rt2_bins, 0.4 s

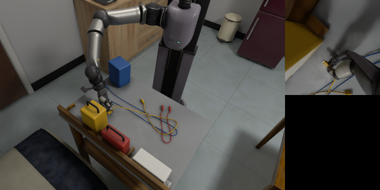R 570 -170 41, 37 87 -33, -17 -28 -94, 3, tips 14 36 101, 20 52 107, 6 52 106, -8 34 55. Base. Camera 1076 136 788, -65 -20 -73, -36 93 7

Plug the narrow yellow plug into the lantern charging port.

0 147 123 128 126 129 129 255 128 128 128 128 128 128 128 128 128 128 128 128 128 128 128
